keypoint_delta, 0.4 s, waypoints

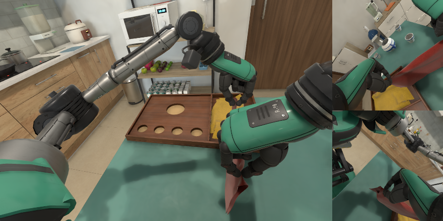R 83 252 145, 1 100 5, -97 0 25, 0, tips 15 40 123, 16 54 124, 7 44 63, -10 43 56, -22 42 51. L 140 252 340, 4 99 10, -96 1 28, 0, tips 16 -41 123, 16 -56 124, 7 -45 63, -10 -43 56, -22 -42 51. Base. Head 39 24. Camera 424, -10 59 80, 98 17 0

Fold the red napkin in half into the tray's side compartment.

R482494581508497531499497530t501515494i503486494m500500500r500499501l500500500 L476496578511493538511493538t501487495i502513495m500500500r500500500l500500500 B500500500
